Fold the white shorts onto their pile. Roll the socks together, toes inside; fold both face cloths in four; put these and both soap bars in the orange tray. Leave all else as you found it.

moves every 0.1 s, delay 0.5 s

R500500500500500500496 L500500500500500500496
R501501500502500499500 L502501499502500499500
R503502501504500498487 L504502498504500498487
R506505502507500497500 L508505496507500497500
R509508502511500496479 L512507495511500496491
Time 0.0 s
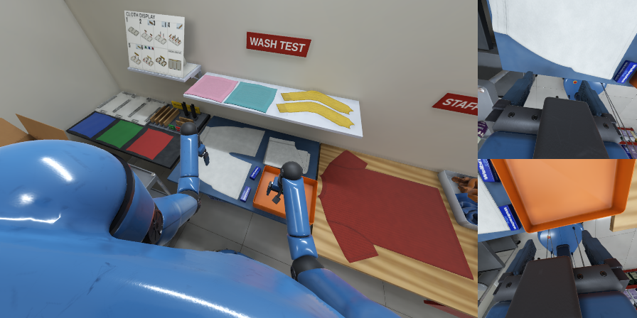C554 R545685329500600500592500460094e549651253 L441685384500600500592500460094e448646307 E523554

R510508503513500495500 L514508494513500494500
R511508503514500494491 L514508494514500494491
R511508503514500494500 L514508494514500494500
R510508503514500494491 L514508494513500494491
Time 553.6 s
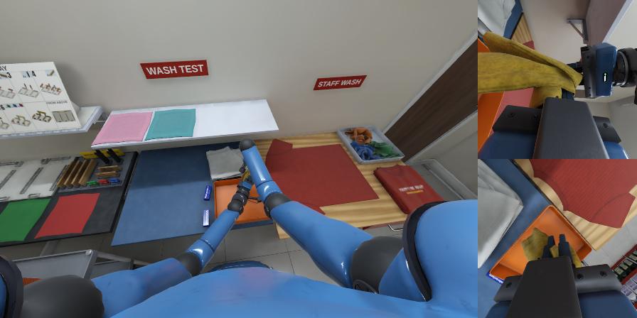C552 R524697380529596501586474457010e531637304 L518689374544506590512401501012e453653260 E494552

L500499501488499475500
L500499501490499479500
L499499501492498483500
L499499501494499488500
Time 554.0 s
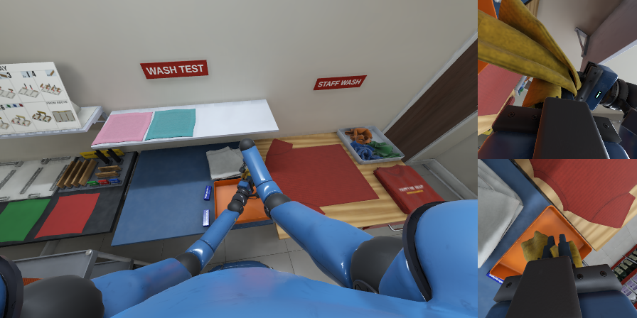C552 R524697380529596501586474456010e531637304 L518689374544505590468408521012e453653260 E494552

L499500501497499494500
hold
L500499501
L500499501500500500500
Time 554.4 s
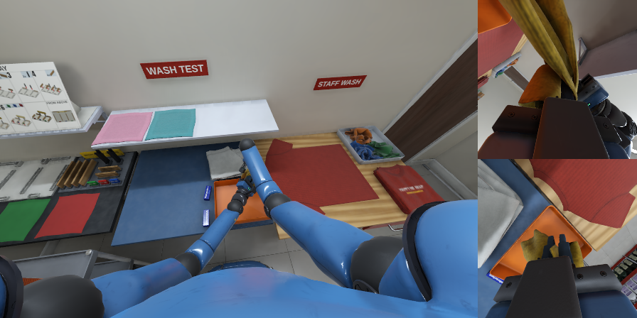C552 R524697380529596501586474456010e531637304 L518689374544506589439429535012e453653260 E494552

hold
hold
hold
hold
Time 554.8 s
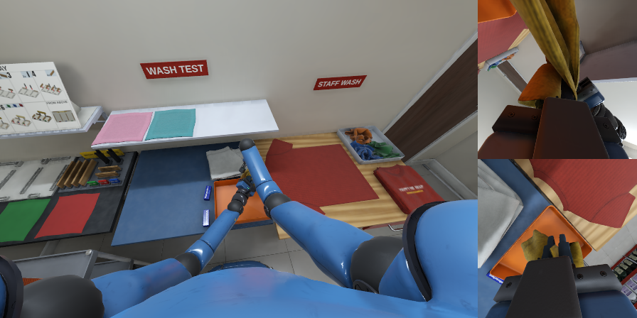C552 R524697380529596501586474456010e531637304 L518689374544506590433436537012e453653260 E494552

hold
hold
hold
hold
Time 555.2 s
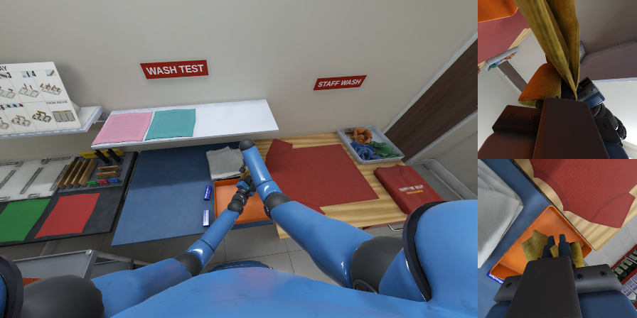C552 R524697380529596501586474456010e531637304 L518689374544506589433436537012e453653260 E494552

hold
hold
hold
hold
hold
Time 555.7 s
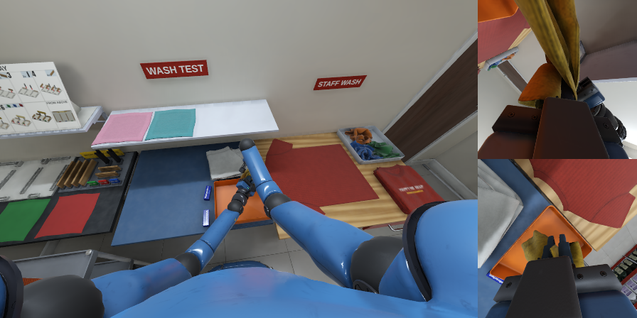C552 R524697380529596501586474456010e531637304 L518689374544506589433436537012e453653260 E494552

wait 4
L499499500496499491500
L498499499491499482500
L498499498488498475500
L497499497487498472500
L497499496488498474500
R500500499 L497500497490499481500
L499499496498500497500
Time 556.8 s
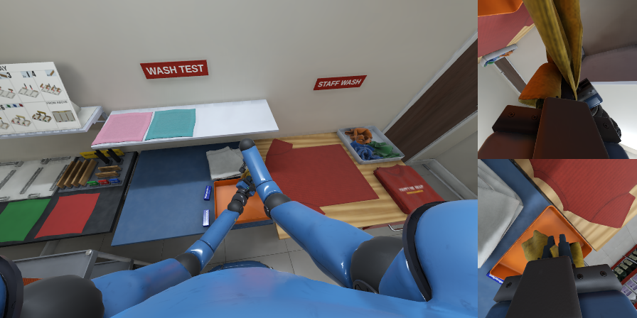C552 R524697380529596501586474456010e531637304 L518689374544505589427444540012e453654259 E494552

L498500496507501514500
L498500496514502528500
L498499496518502536500
L499499495517502536500
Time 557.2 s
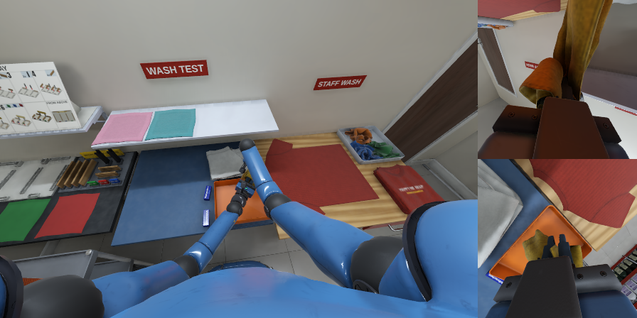C552 R524697380529596501586474457010e531637303 L517689373544505590413480544012e452654258 E494552

L498499495514501529500
L498500496504500509500
L498500496494500488500
L498499496489499476500
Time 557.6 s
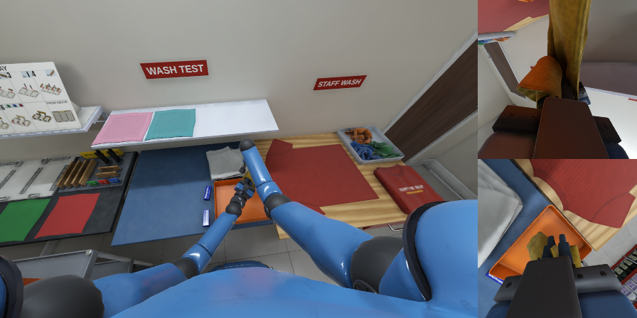C552 R524697380529596501586474457010e531638303 L516689371544505589421455542012e451655256 E494552

L498499496487498471500
L498499496486498470500
L498500495486498472500
L498500496489499479500
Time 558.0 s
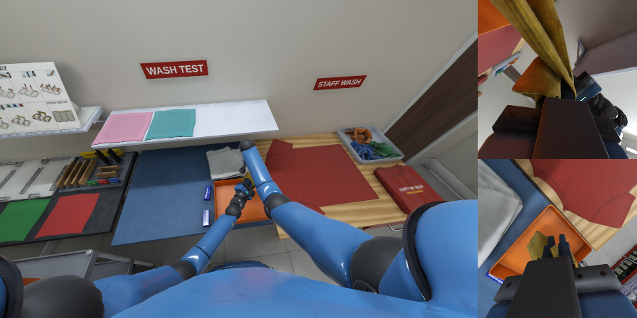C552 R524697380529596501586474457010e531638303 L516689369544506590437431535012e450655254 E494552

L499499498494499486500
hold
L500500499499500498500
hold
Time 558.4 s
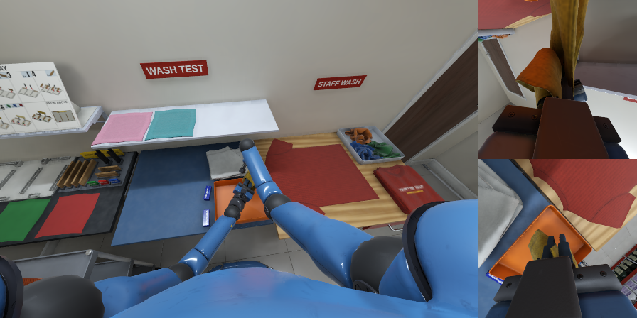C552 R524697380529596501586474457010e531638303 L514689367544505590415472544012e449655252 E494552

L500500500
hold
L500499500
hold
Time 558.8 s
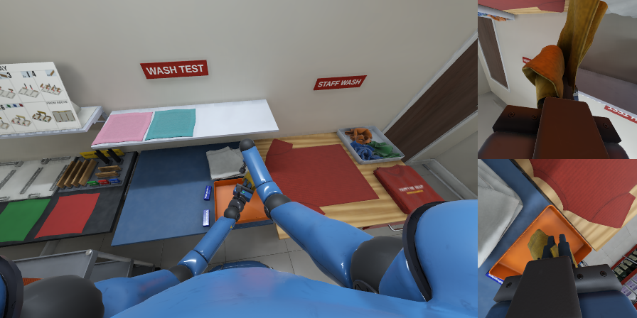C552 R524697380529596501586474457010e531638303 L514689366544505590411491544012e448656251 E494552

hold
hold
hold
hold
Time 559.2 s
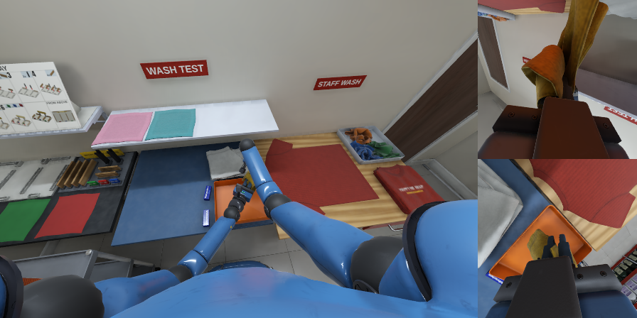C552 R524697380529596501586474457010e531638303 L514689366544505590411492544012e448656251 E494552

R500498500501500500500 L500500500499499498488
R500496500502499500500 L500500500497499494500
R499494501503499500500 L500499500494498490500
R499492502503500500500 L500498500493497488500
R499491502504500501500 L501497500493497487500
R499491502504500501500 L501497500493497486500
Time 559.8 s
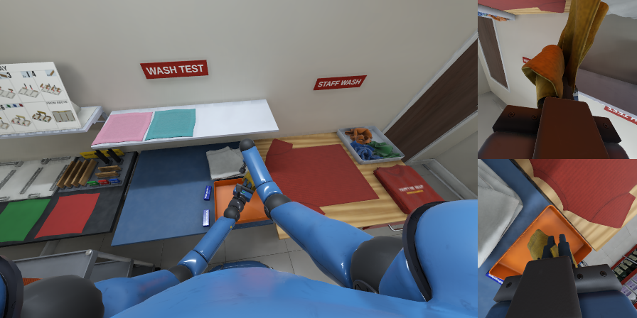C552 R524697380529596501586474457010e531638303 L514689366544505590411492544012e448656251 E494552

R500490502504500500500 L501497500493497485500
R500489502504500500500 L500496501493497485500
R500489502504500501500 L500496501493498486500
R500489502504500501500 L501495501493498486500
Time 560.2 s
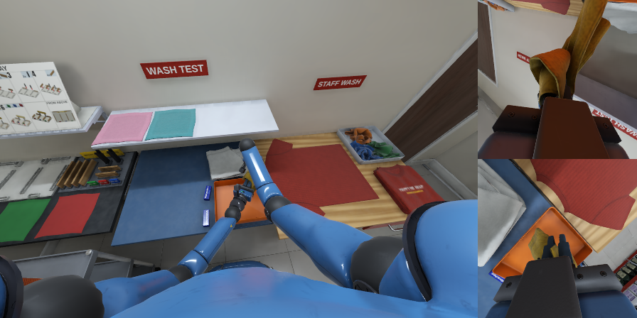C552 R523694381529596506587476456010e531639302 L514688366542507591409510541008e448656251 E494552

R500488503504500500500 L501495501493497485500
R499487503504500500500 L501495501493497485500
R499487503504500501500 L501494501494497486500
R500487503504499501500 L501493501494498486500
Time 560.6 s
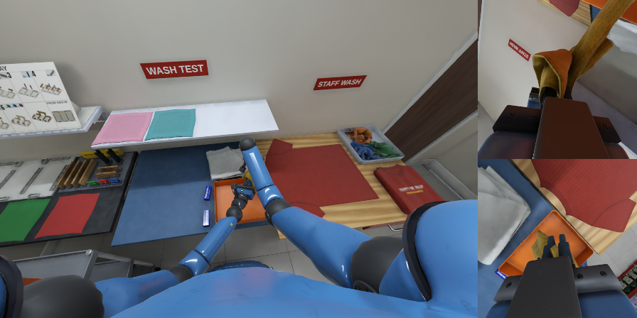C552 R523690382528595512587480455010e532640299 L514687367539508592413535534008e449656251 E494552

R501486503504499500500 L501493501493498485500
R501486503504500500500 L501493502493498485500
R500486503504500501500 L501493502494498485500
R500486503504500501500 L501493502494497485500
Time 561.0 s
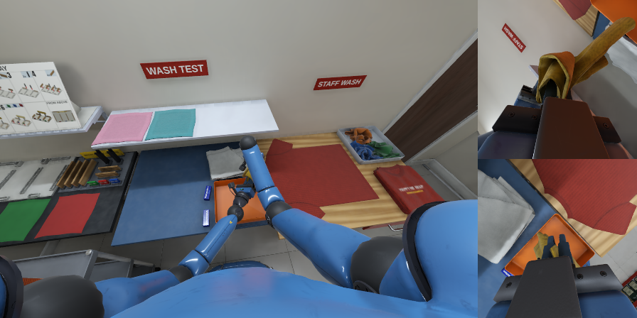C552 R523684383528594518587483454010e532642298 L515685367538509592422557526008e449656251 E494552

R500486504503500501500 L501492502493497485500
R500485504504500501500 L501492502493498485500
R500485503504500501500 L501492501494499485500
R500485503504500500500 L501492501494499485500
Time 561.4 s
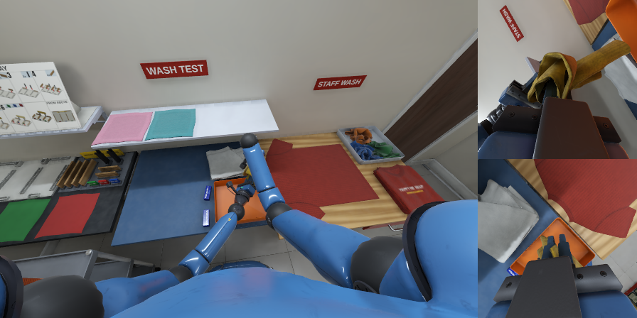C552 R523678384527593524588487454010e532642297 L515682368537510592436575517008e449656251 E494552

R500484503504500500500 L501492502493498485500
R500485503504500501500 L502491502493498485500
R500485504504500501500 L502492502494499485500
R500485504504499500500 L501493502494499485500
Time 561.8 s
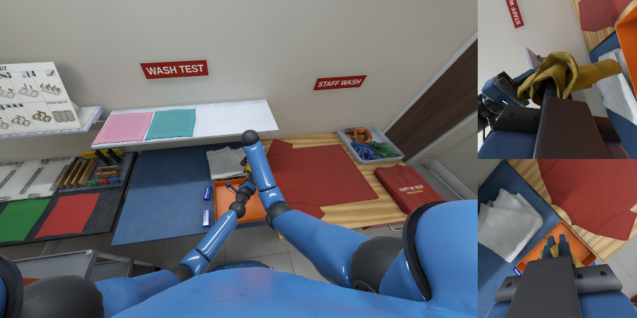C552 R523672386525592530588491453009e532642297 L516679369536512593455589506008e449656251 E494552

R500484503504499500500 L501492502493499485500
R500484503504500501500 L501491501493499485500
R500484503504500501500 L501492501494499485500
R500485503504500501500 L501493502494499485500
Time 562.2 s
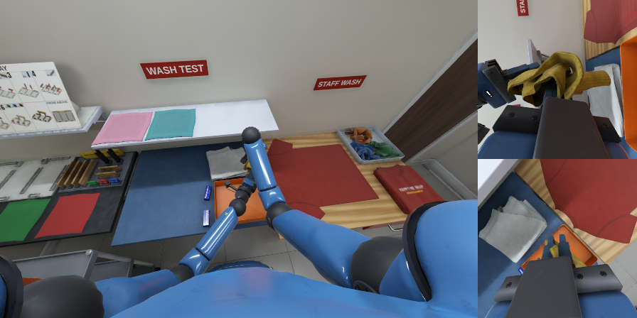C552 R523665387525590535588494453009e532642297 L517675370537513592477597496008e449655251 E494552

R500485504504500501500 L501492502493499485500
R500485504504500501500 L501492502493500485500
R500485503504500501500 L501493502493500485500
R500486503504500500500 L501494501493499485500
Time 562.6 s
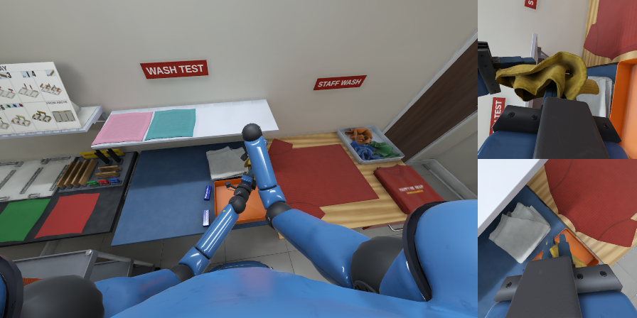C552 R523658389524588541588497453009e532642297 L517672371538514591500599485008e449655252 E494552

R500486503504500500500 L501494501493499485500
R500486502505500501500 L501493501493500485500
R500486502505499501500 L501493501493500486500
R500486502504499501500 L501494501493500486500
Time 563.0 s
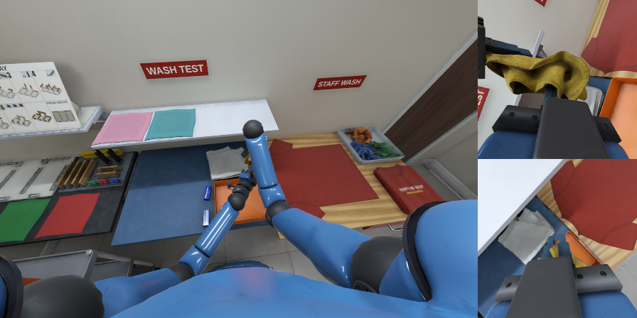C552 R523652391523586546589501454009e532641298 L517668372541514590523594475008e449655252 E494552

R500487503504500501500 L501495501493500485500
R500488503504500500500 L500495501493500485500
R499488502504500500500 L500496501493500486500
R499488501504500501500 L501496501493501486500
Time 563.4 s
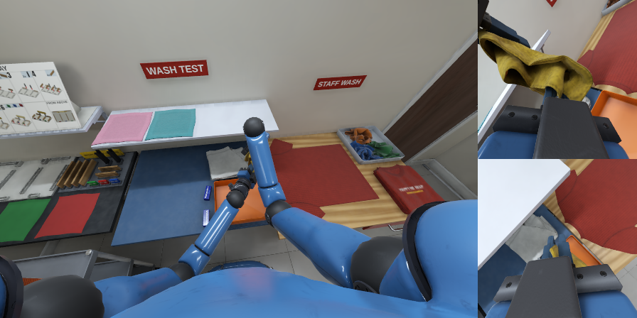C552 R523646392523583551589504454009e532641299 L518666372543514589542584466008e449655253 E494552

R499489501504500501500 L501496501493501486500
R500490502504500501500 L500497501493500486500
R500490502504499501500 L500498500492500486500
R499490501504499501500 L501498500492500487500
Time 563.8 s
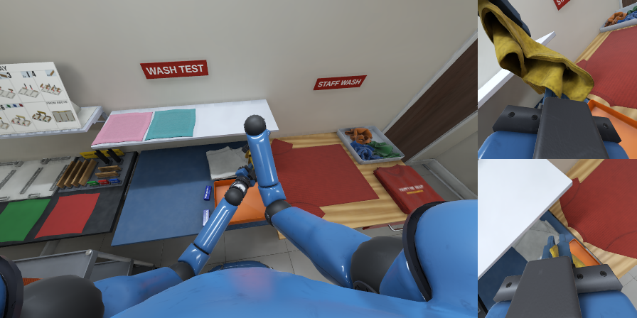C552 R523640393522579557589508455009e531641299 L518663373546514587561567457007e449655253 E494552

R499493501503500500500 L501499500494500489500
R499495500502500500500 L500500500496501492500
R500497500 L499500500498501496500
R500499500
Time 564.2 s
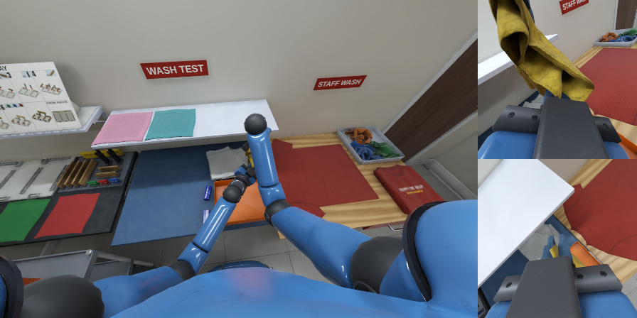C552 R523635394521576561589512456009e531640299 L518662373550513586573547450007e449655254 E494552

hold
hold
hold
hold
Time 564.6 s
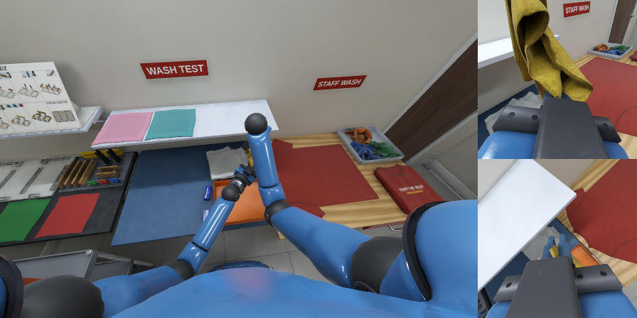C552 R523632394520574565589514457009e531641299 L518662374553513584578531446007e449655254 E494552

hold
hold
hold
L500500499500500500516
